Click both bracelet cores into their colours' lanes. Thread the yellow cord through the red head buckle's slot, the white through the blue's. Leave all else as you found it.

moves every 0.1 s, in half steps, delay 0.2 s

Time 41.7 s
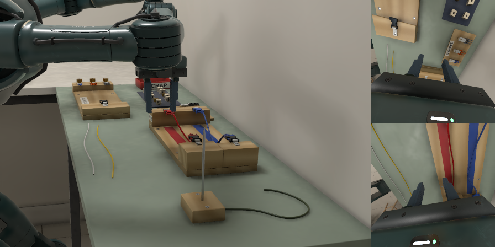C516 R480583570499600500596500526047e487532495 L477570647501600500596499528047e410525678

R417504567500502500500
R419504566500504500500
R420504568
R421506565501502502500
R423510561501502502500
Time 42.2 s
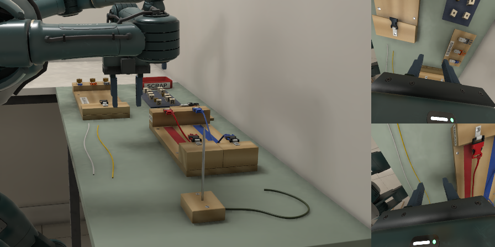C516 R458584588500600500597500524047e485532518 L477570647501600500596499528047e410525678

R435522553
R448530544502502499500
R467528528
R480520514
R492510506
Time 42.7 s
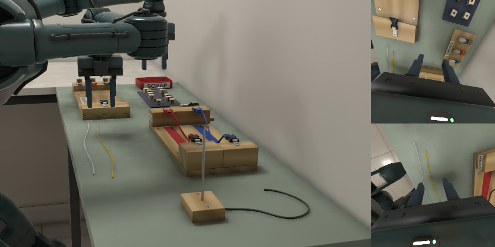C516 R443589600500600500597500522047e479534534 L477570647501600500596499528047e410525678

hold
hold
R500500500
R500502500500500500471
R501506497
R501512493
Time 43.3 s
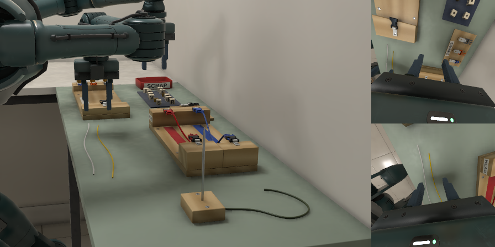C516 R442591601500600501598500522045e478535535 L477570647501600500596499528047e410525678

R502522486
R501532479498498501500
R501542475
R503546474
R503544480500498500500
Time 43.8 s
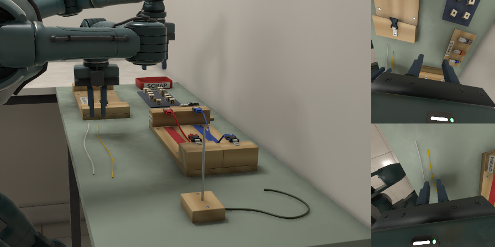C516 R442596598499600500597501523018e480539532 L477570647501600500596499528047e410525678

R502538490
R500526496
R499516498
R500508500
hold
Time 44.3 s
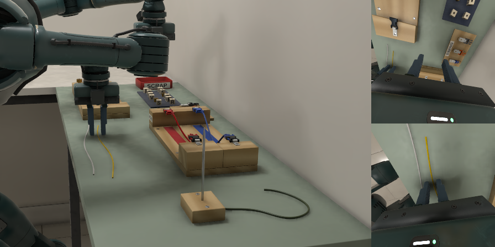C516 R442606594499600500597501524018e480543530 L477570647501600500596499528047e409525678

R500502500500500500482
hold
hold
hold
hold
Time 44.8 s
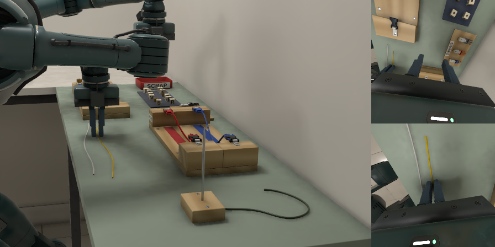C516 R442606594499600500597501524001e480543530 L477570647501600500596499528047e410525678

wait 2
R503498501500502500500
R504492500500506500500
R509480500500508500500
R513464498500514500500
R516450501500520500500
R522434500500528500500
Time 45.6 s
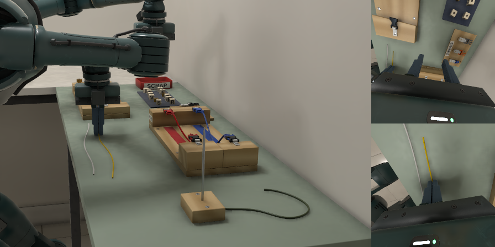C516 R444603594499600500598501519000e481541529 L477570647501600500596499528047e410525678

R527422500500532500500
R530418498500536500500
R531420500500538500500
R531428500500538500500
R529438499500538500500
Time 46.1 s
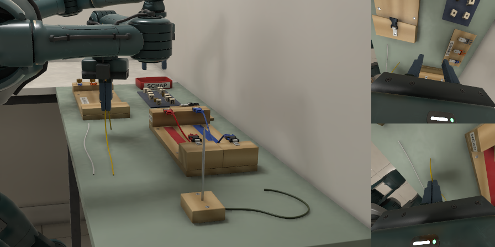C516 R450585594499600500600501491000e483531525 L477570647501600500596499528047e410525678

R527452500500540500500
R527464500500540500500
R527474500500538500500
R526482498500538500500
R524488499500538500500
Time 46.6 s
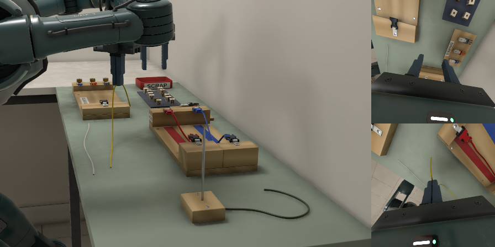C516 R458571594500600500590501457000e483524523 L477570647501600500596499528047e410525678

R524494499500538500500
R525498501500538500500
R525500501500538500500
R527500500500536500500
R530504498500534500500
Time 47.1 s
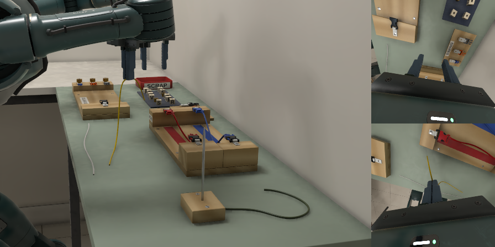C516 R464569594499600500570501428000e483523521 L477570647501600500596499528047e410525678

R533508499500528500500
R533510499500522500500
R527510500500514500500
R521508498500508500500
R513506500500504500500
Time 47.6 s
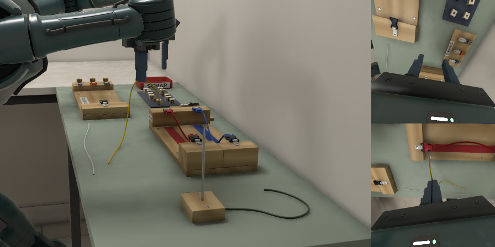C516 R472570594499600500549501413000e484524519 L477570647501600500596499528047e410525678

hold
hold
R500500500
hold
hold
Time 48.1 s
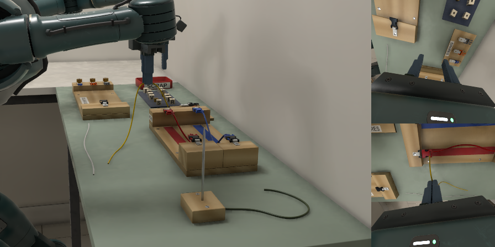C516 R475571594499600500546501411000e484524519 L477570647501600500596499528047e410525678

hold
R501500497
R503500496
R506502495
R507502492
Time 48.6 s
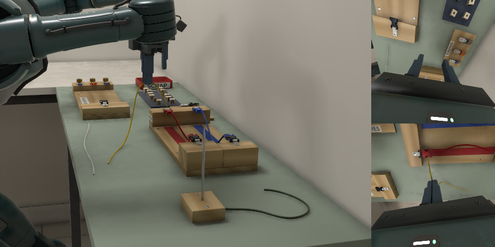C516 R475571594499600500546501411000e484524519 L477570647501600500596499528047e410525678

R507504492
R504504494
R503504496
hold
R502502499
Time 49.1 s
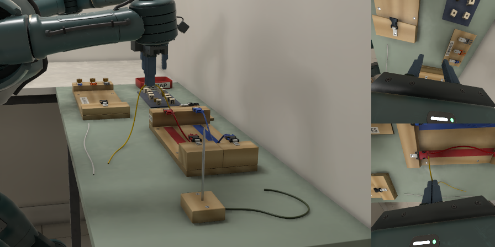C516 R476572592499600500546501411000e485525517 L477570647501600500596499528047e410525678

hold
hold
hold
hold
hold
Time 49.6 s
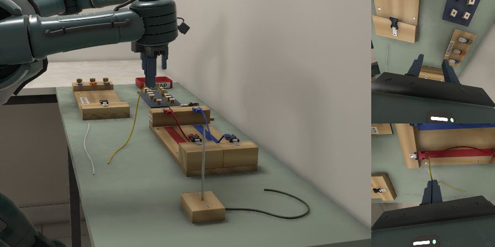C516 R477572592499600500546501411000e485525517 L477570647501600500596499528047e410525678

hold
hold
hold
hold
hold
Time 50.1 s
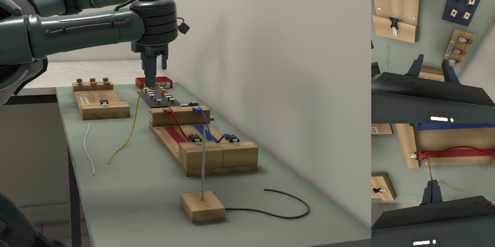C516 R477572592499600500546501411000e485525517 L477570647501600500596499528047e410525678

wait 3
R498500501
R496500502
R497500504
R497500504
R497502504
hold
R498502501
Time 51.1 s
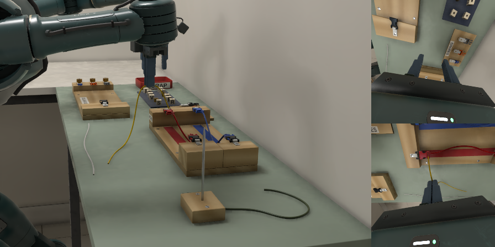C516 R476572592499600500546501411000e485525518 L477570647501600500596499528047e410525678

hold
hold
hold
hold
hold
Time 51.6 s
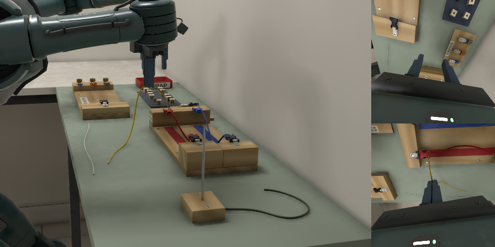C516 R476573593499600500546501411000e484525518 L477570647501600500596499528047e410525678

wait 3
R500502500
R500506500
R500510500
R500512500
R497512499
R497512499
R500510500
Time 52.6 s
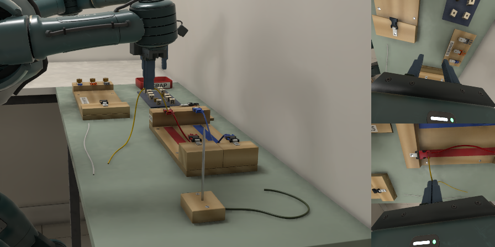C516 R476575593499600500546501411000e485526518 L477570647501600500596499528047e410525678

R500508500
hold
hold
R500500500
hold
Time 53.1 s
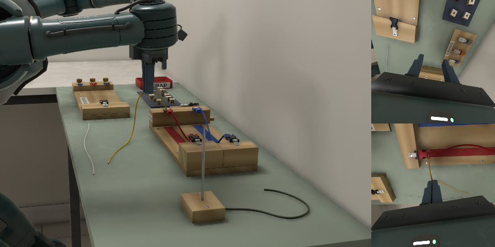C516 R475577592499600500546501411000e485527518 L477570647501600500596499528047e410525678

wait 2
R501506502
R504512503
R509520504
R515526508
R517530512
R517530512
R518530509
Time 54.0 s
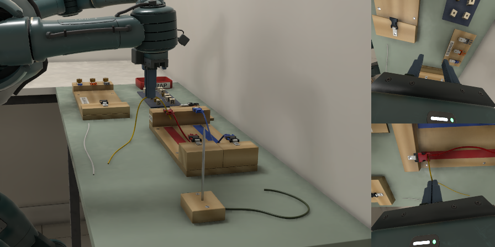C516 R478581594499600500546501411000e485530519 L477570647501600500596499528047e410525678

R518528509
R513522509
R507514505
R504506503
hold
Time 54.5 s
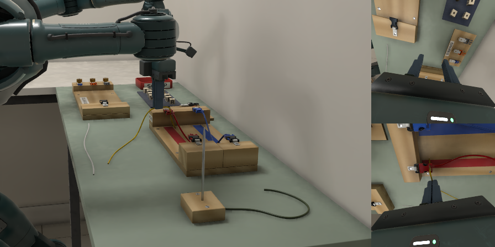C516 R482588596499600500546501411000e484533521 L477570647501600500596499528047e410525678

hold
hold
R500500500499500498525
hold
hold
hold
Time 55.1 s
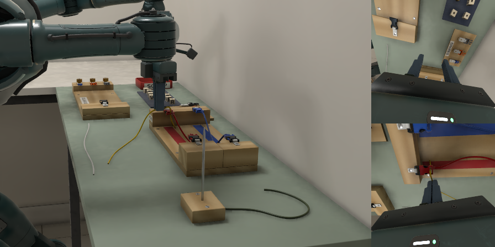C516 R482589597500600500546500411008e484533521 L477570647501600500596499528047e410525678

hold
hold
hold
hold
hold
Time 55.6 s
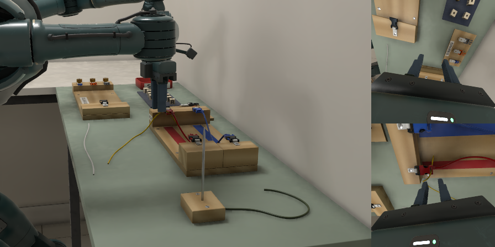C516 R482589597500600500546500411025e484533521 L477570647501600500596499528047e410525678

hold
R500490500500500500520
R500476500
R489460501500494500500
R478454505501484502500
R463466507500474500500
R455486509500468500500
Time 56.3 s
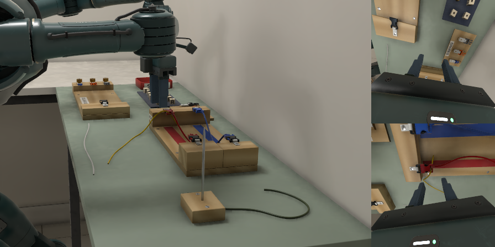C516 R480583597500600500549500413045e484529522 L477570647501600500596499528047e410525678

R447500511500464500500
R448506513500462500500
R448508513500462500500
R449508510500462500500
R449508510500462500500
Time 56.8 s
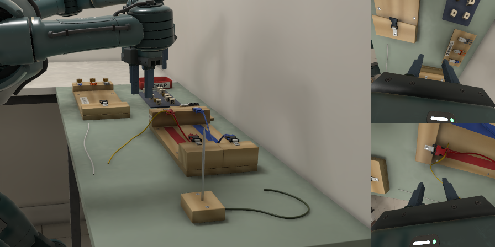C516 R468580599500600500573500432045e482529526 L477570647501600500596499528047e410525678

R447508511498462501500
R447508511498464501500
R449506510500464500500
R450506512501462502500
R448508513501462502500
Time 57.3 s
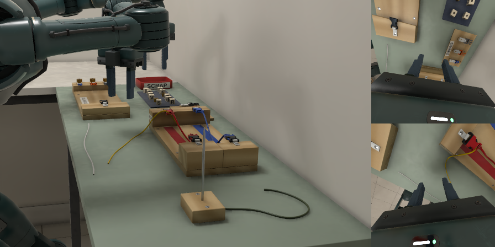C516 R454582602500600500592500461045e480530532 L477570647501600500596499528047e410525678

R447510511500464500500
R447514511500464500500
R449524510500468500500
R454530510500472500500
R465528506500480500500
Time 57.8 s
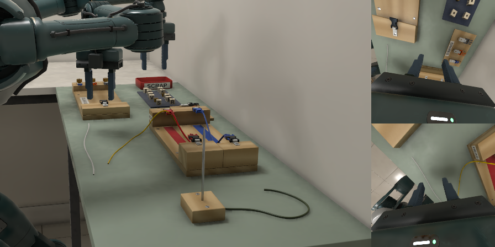C516 R441585605499600500600501494045e476532539 L477570647501600500596499528047e410525678

R478520505500488500500
R490512503
R496504502
hold
hold
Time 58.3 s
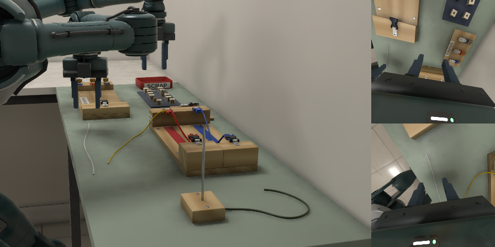C516 R434591606500600500600500507045e474534542 L477570647501600500596499528047e410525678

R500504496500500500473
R501512493
R502522486
R503532479
R504542473
R503546474
